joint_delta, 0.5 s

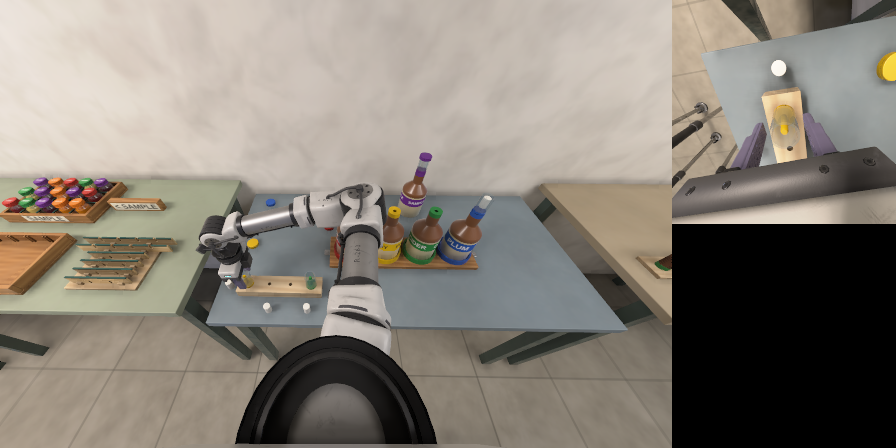R joints 15 88 -105 108 -97 76 2, 602 293 819, 0 0 -100, 100 5 0, 52. Torso joints 674. Base. Head 0 48. Camera 249 0 1464, 67 0 -74, 0 -100 0

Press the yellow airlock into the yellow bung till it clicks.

R500500500500500500500474 B500500500 E500500
